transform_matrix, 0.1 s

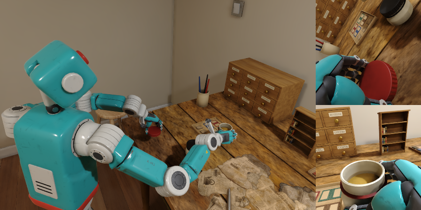R 425 -457 835, 87 12 -48, 21 -97 13, 52, tips 10 1 82, 14 63 83, 3 64 83, -8 63 80, -18 59 71. L 340 -180 835, 0 0 -100, -71 71 0, 50, tips 9 -2 82, 14 -62 83, 3 -61 83, -8 -56 80, -18 -59 72. Camera -308 -426 1403, 80 28 -54, 32 -95 -1
right matrix: 0.454 0.207 0.867 0.425 0.212 -0.970 0.121 -0.457 0.866 0.128 -0.484 0.835; gripper: 0.052; thumb: 0.010 0.001 0.082; index: 0.014 0.063 0.083; middle: 0.003 0.064 0.083; ring: -0.008 0.063 0.080; little: -0.018 0.059 0.071
left matrix: -0.709 -0.705 0.003 0.340 -0.705 0.709 -0.001 -0.180 -0.001 -0.003 -1.000 0.835; gripper: 0.050; thumb: 0.009 -0.002 0.082; index: 0.014 -0.062 0.083; middle: 0.003 -0.061 0.083; ring: -0.008 -0.056 0.080; little: -0.018 -0.059 0.072

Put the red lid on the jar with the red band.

right matrix: 0.451 0.224 0.864 0.423 0.218 -0.966 0.137 -0.406 0.866 0.126 -0.484 0.840; gripper: 0.038; thumb: 0.010 0.025 0.079; index: 0.014 0.050 0.083; middle: 0.003 0.057 0.083; ring: -0.008 0.059 0.080; little: -0.019 0.059 0.071
left matrix: -0.462 -0.887 0.002 0.362 -0.887 0.462 0.001 -0.160 -0.002 -0.001 -1.000 0.860; gripper: 0.035; thumb: 0.010 -0.025 0.080; index: 0.014 -0.050 0.084; middle: 0.003 -0.055 0.082; ring: -0.008 -0.055 0.080
